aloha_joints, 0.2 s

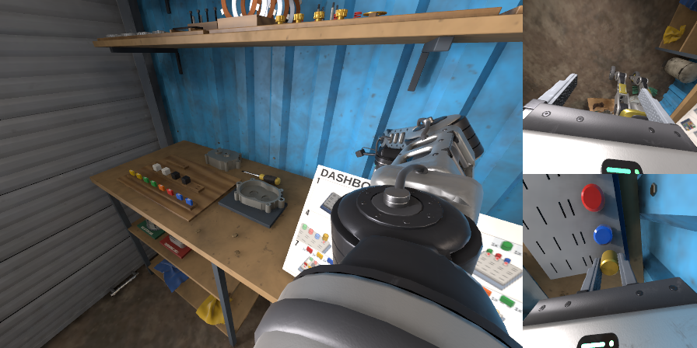R joints 77 106 -120 38 -52 69 -75, 37 -781 69, 0 0 -100, -1 -100 0, 29. L joints -9 127 29 112 130 -90 35, 339 301 354, 0 0 -100, 0 -100 0, 110. Torso joints 462. Base. Head -58 32. Camera 87 -76 507, 45 -72 -53, -85 -53 0
[-0.149, 2.219, 0.506, 1.962, 2.276, -1.575, 0.612, 1.00, 1.342, 1.844, -2.086, 0.662, -0.916, 1.202, -1.312, 0.26, 0.462, 0.000, 0.000, 0.000, -1.013, 0.559]

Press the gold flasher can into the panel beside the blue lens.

[-0.151, 2.225, 0.510, 1.963, 2.280, -1.574, 0.616, 1.00, 1.409, 1.811, -2.207, 0.615, -0.857, 1.187, -1.344, 0.00, 0.462, 0.000, 0.000, 0.000, -1.011, 0.559]
